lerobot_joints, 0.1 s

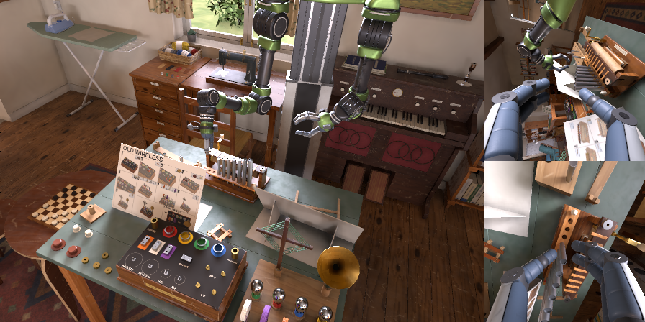R joints 38 -1 119 25 -92 142, 391 -429 229, -5 0 -100, -99 -12 5, 22, tips 0 -20 145, 12 19 146, -12 19 147. L joints -16 -15 138 35 -108 -50, 316 -41 357, 12 -96 -27, -9 26 -96, 44, tips 0 31 145, 12 -31 147, -12 -30 147. Torso joints 729. Base. Camera 1523 -111 1133, -76 -11 -64, -17 99 3
{"right_j1.pos": 38.0, "right_j2.pos": -0.9, "right_j3.pos": 119.4, "right_j4.pos": 24.7, "right_j5.pos": -91.6, "right_j6.pos": 141.9, "right_grip.pos": 18, "right_thumb_x.pos": 0.0, "right_thumb_y.pos": -19.9, "right_thumb_z.pos": 145.3, "right_index_x.pos": 11.5, "right_index_y.pos": 19.2, "right_index_z.pos": 146.2, "right_middle_x.pos": -11.5, "right_middle_y.pos": 19.3, "right_middle_z.pos": 146.5, "left_j1.pos": -15.5, "left_j2.pos": -14.6, "left_j3.pos": 137.9, "left_j4.pos": 34.7, "left_j5.pos": -108.1, "left_j6.pos": -49.7, "left_grip.pos": 35, "left_thumb_x.pos": 0.0, "left_thumb_y.pos": 31.0, "left_thumb_z.pos": 145.3, "left_index_x.pos": 11.5, "left_index_y.pos": -30.6, "left_index_z.pos": 146.8, "left_middle_x.pos": -11.5, "left_middle_y.pos": -30.1, "left_middle_z.pos": 146.8, "t1.pos": 729.4, "forward.pos": 0.0, "left.pos": 0.0, "turn_left.pos": 0.0}

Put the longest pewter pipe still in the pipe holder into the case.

{"right_j1.pos": 47.0, "right_j2.pos": 5.5, "right_j3.pos": 112.2, "right_j4.pos": 28.7, "right_j5.pos": -94.4, "right_j6.pos": 133.4, "right_grip.pos": 17, "right_thumb_x.pos": 0.0, "right_thumb_y.pos": -19.6, "right_thumb_z.pos": 145.3, "right_index_x.pos": 11.5, "right_index_y.pos": 18.7, "right_index_z.pos": 146.2, "right_middle_x.pos": -11.5, "right_middle_y.pos": 19.2, "right_middle_z.pos": 146.6, "left_j1.pos": -15.6, "left_j2.pos": -14.6, "left_j3.pos": 138.0, "left_j4.pos": 34.7, "left_j5.pos": -108.1, "left_j6.pos": -49.6, "left_grip.pos": 35, "left_thumb_x.pos": 0.0, "left_thumb_y.pos": 30.6, "left_thumb_z.pos": 145.3, "left_index_x.pos": 11.5, "left_index_y.pos": -30.1, "left_index_z.pos": 146.1, "left_middle_x.pos": -11.5, "left_middle_y.pos": -30.3, "left_middle_z.pos": 147.0, "t1.pos": 729.3, "forward.pos": 0.0, "left.pos": 0.1, "turn_left.pos": 0.0}
